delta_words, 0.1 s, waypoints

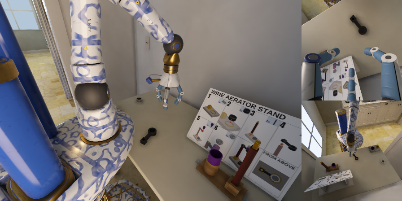R 80 319 541, -2 100 0, 29 0 96, 69, tips 0 -42 146, 37 21 146, -37 21 146. Base. Camera 562, 0 50 87, 100 -1 0

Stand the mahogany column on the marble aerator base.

R right 42 up 13 near 37 cw 1 close 1t500500500i499500500m500500500 B500499500
